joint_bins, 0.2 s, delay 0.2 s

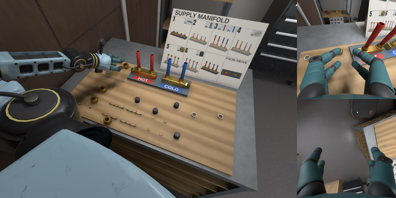R joints 149 54 -128 91 -58 103 119, 447 -320 360, 0 0 -100, 0 100 0, 112, tips 19 -66 131, 19 66 131, -19 66 131, -19 -66 131. L joints 79 120 -107 115 -101 8 -81, 411 550 110, 83 7 -55, 12 -99 6, 27, tips 18 22 131, 19 -22 131, -19 -22 131, -19 21 131. Torso joints 727. Base. Head 44 53. Camera 106 52 560, 44 42 -80, 69 -72 0

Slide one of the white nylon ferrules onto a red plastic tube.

128 128 128 128 128 128 128 255 128 128 128 128 128 128 128 128 128 128 128 128 122 118 143 115 142 165 124 63 128 128 128 128 128 128 128 128 128 128 128 128 128 128 128 128 128 128
